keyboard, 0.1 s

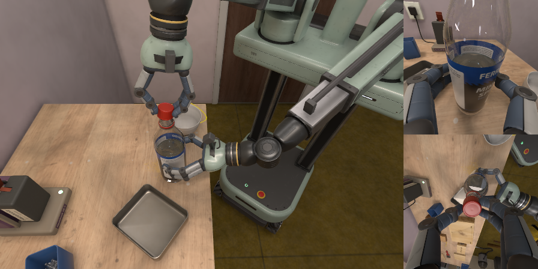R -69 324 335, -12 98 -17, 97 16 20, 25, tips 0 -21 145, 12 22 146, -12 21 146. L -67 498 330, -96 26 12, 12 0 99, 67, tips 0 46 146, 12 -39 146, -12 -38 146. Camera 1473, 2 77 63, 100 -2 0

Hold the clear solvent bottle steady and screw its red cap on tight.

R> f1 s1 i2 l2 x15 L> x15
